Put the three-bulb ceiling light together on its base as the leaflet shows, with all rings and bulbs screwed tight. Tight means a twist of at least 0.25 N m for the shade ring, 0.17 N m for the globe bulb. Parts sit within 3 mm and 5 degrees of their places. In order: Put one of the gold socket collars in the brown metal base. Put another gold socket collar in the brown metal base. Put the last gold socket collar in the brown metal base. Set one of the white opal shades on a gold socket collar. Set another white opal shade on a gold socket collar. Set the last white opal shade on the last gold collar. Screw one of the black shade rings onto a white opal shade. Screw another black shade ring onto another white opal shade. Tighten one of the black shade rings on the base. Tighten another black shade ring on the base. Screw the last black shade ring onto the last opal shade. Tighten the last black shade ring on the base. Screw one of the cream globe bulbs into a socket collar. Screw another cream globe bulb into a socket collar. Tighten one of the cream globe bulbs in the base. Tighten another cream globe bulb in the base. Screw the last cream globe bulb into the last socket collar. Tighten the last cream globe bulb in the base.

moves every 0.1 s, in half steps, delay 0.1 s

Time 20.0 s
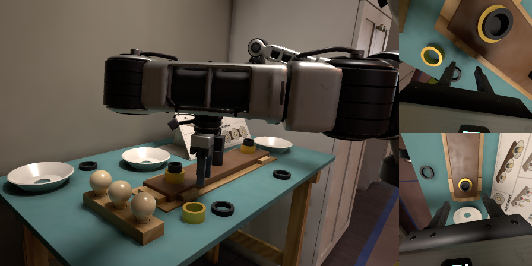C515 R551547509500600501414500551074e611509473 L508579424500600499530501595045e477513360

hold
L496504480500498500507
L490508455500496500521
L482512430500492500500
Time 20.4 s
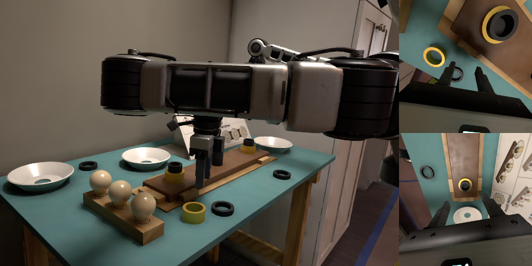C515 R551547509500600500414500551074e611509473 L507579420500600500529500596062e476513358

L478516414500490500508
L481514422500492500500
L487510445500494500500
L495506471
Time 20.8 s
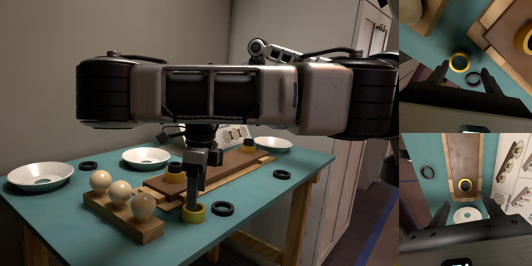C515 R551547508500600501414500551074e611509473 L503582404500600500523500597075e474514341

hold
hold
hold
L498512500
L498526500
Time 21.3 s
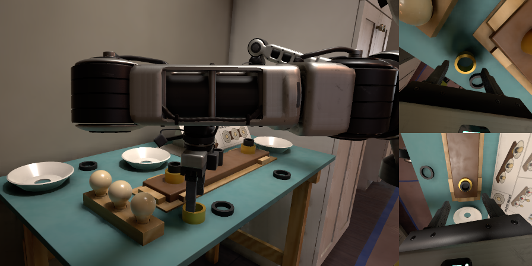C515 R551547509500600501414500551074e611509473 L503582402500600500522500598075e474514337

L498534500
L498532500
L500524500
L500516500
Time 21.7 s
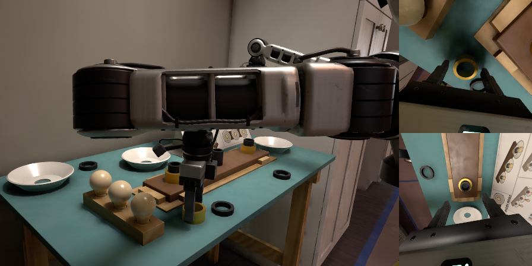C515 R551547509500600501414500551074e611509473 L502588402500600500522500598075e474517338

hold
hold
L500500500500500500471
hold
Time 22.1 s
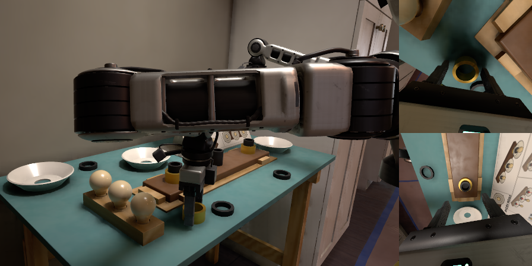C515 R551547509500600501414500551074e611509473 L502591402500600500522500598075e474518338

hold
hold
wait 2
L500478502500500500490
L502454504
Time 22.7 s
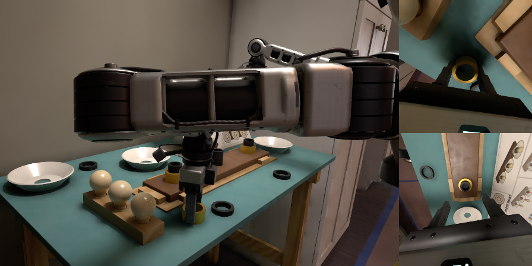C515 R551547509500600501414500551074e611509473 L502591402500600500522500598053e474518338

L503428512
L506412523e498464520
L512412543e500462542
L516424564e504470569
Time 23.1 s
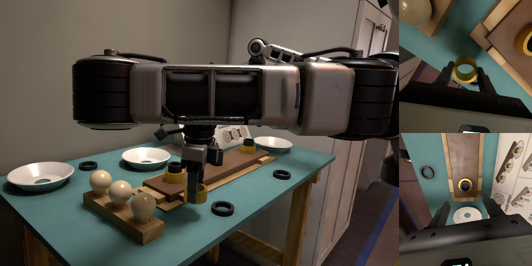C515 R551547509500600501414500551074e611509473 L503577405500600500522500598053e474512340

L520446582e508478585
L523466595e517482598
L525484601
L525494601
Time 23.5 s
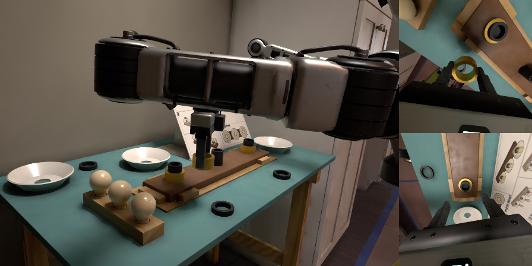C515 R551547509500600501414500551074e611509473 L507564421500600499522501598053e476507357

L525500603
L525502603
L525502603
L525502603
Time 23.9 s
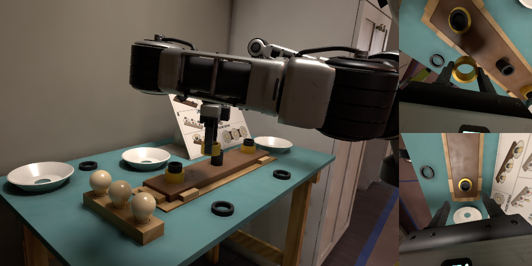C515 R551547509500600501414500551074e611509473 L512563444500600499522501598053e484507378

L525502603
L523502597
L519502578
L513500555
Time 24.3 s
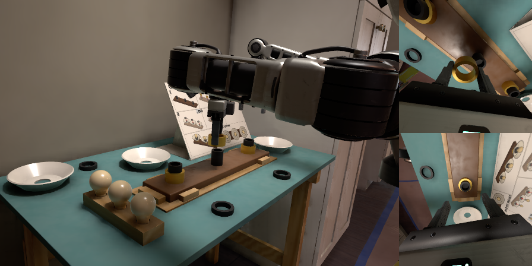C515 R551547509500600501414500551074e611509473 L518564465500600499522501598053e499508397

L505500529
L499502510
hold
hold
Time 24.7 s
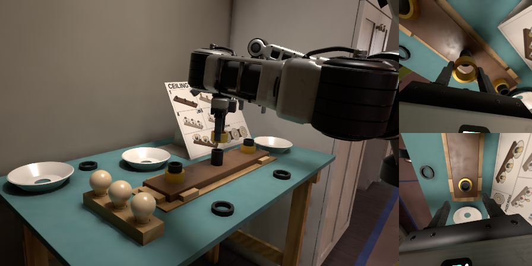C515 R551547509500600501414500551074e611509473 L520564473500600500522500598053e507508403

L498514498
L498528500
L498534500
L498530500
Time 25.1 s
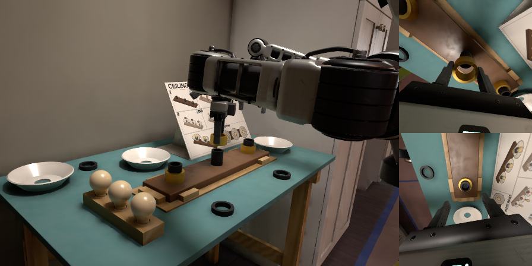C515 R551547509500600501414500551074e611509473 L519567473500600500522500598053e506510402

L498524500
L500518500
hold
hold
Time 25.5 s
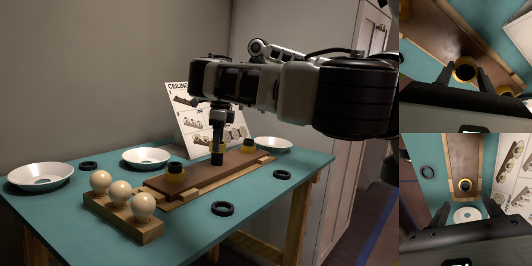C515 R551547509500600501414500551074e611509473 L519572473500600500522500598053e507513402

hold
L500516500
L500534500
L500544500
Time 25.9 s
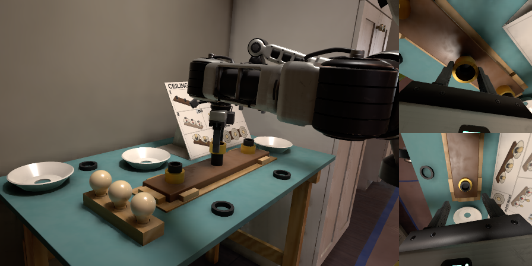C515 R551547509500600501414500551074e611509473 L519574473500600500522500598053e507513402

L500542500
L500532500
L500520500500500500521
L500510500
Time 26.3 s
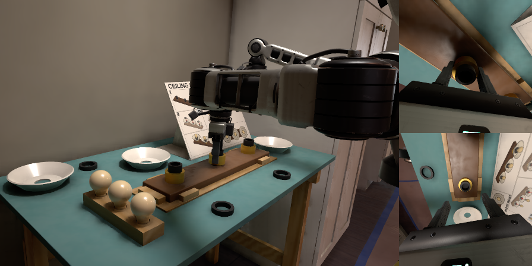C515 R551547509500600501414500551074e611509473 L519582473500600500522500598053e508518403

hold
hold
hold
hold
R511508507502518504497 L500476500
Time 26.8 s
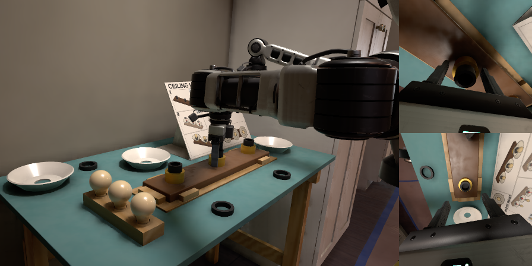C515 R551547509500600501414500551074e611509473 L519584473500600500522500598074e508519403

R523516514503540510500 L496454500502500500494
R538526522503564516494 L476444496508496501500
R548534527502580520488 L451452491516490503481
R554538529500586524500 L419470486528484505500
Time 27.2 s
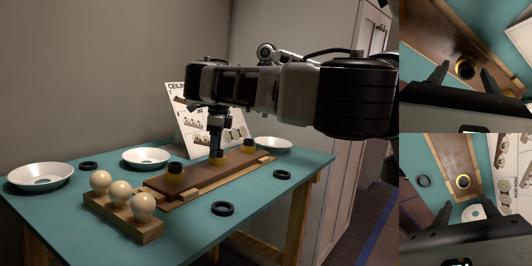C515 R557551512492600504438492578059e620514476 L516574472499600504520496598074e504514401

R554538529495588528494 L401488481534480503469
R554536529491590529500e590536500 L390496478538480502500
R554536529489588529494e585534494 L389500480538480502486
R553536531485586531500e575536489 L391504480540478502500
